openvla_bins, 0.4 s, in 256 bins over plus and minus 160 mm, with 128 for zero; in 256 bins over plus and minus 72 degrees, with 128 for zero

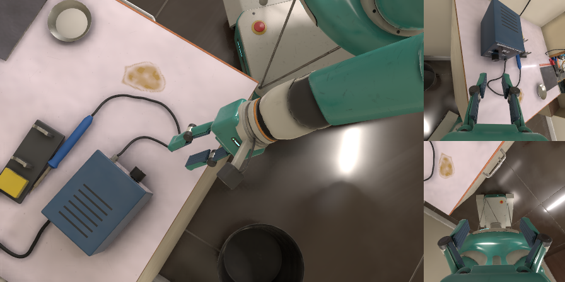R -52 -331 672, 0 15 99, -24 -96 15, 96. L -39 17 721, -74 29 61, -61 -69 -40, 31. Camera 802, 0 -15 -99

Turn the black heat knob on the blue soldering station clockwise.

128 127 128 128 128 128 255 112 135 143 132 110 117 83
